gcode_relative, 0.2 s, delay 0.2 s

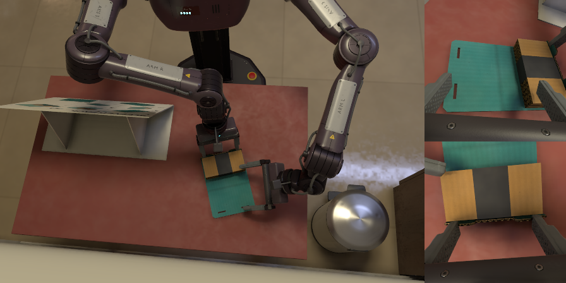R 481 34 42, 26 5 -96, 18 -98 0, 93. L 604 107 51, -5 -82 -57, -99 -4 15, 110. Base. Camera 815 75 1114, -32 -6 -95, 3 100 -7

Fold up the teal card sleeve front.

T1 G91 G1 X0.0 Y0.0 Z0.0 A0.0 B0.0 C0.0 S86.9
T2 G91 G1 X3.1 Y4.1 Z0.9 A-0.9 B0.3 C-0.3 S110.0
